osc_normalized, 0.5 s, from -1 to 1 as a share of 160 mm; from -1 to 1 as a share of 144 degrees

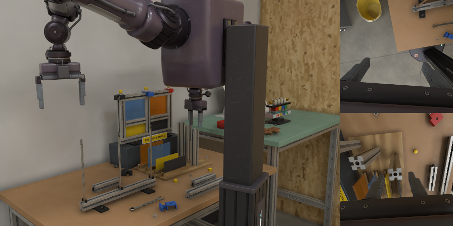R 322 -524 949, 0 0 -100, -96 27 0, 50. L 362 304 1169, -1 0 -100, -50 -87 0, 110. Base. Camera -467 1083 1344, 49 -85 -19, -86 -50 -1

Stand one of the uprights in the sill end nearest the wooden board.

[0.016, 0.002, -0.218, 0.000, 0.001, 0.004, 0.09, 0.002, 0.000, -0.001, 0.000, 0.000, 0.000, -1.00, 0.000, 0.000, 0.000]
